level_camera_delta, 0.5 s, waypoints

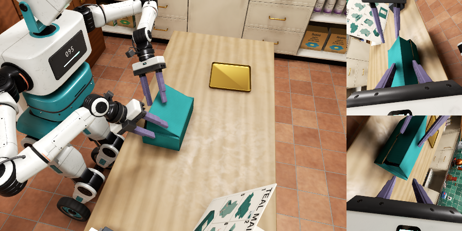R -59 763 640, 66 71 23, 71 -70 12, 58. L -70 769 792, 22 72 -66, -84 48 25, 60. Base. Camera 889, 0 73 68, 100 1 0

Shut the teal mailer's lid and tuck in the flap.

R498493490500500500500 L495504501512500539500 B500500500
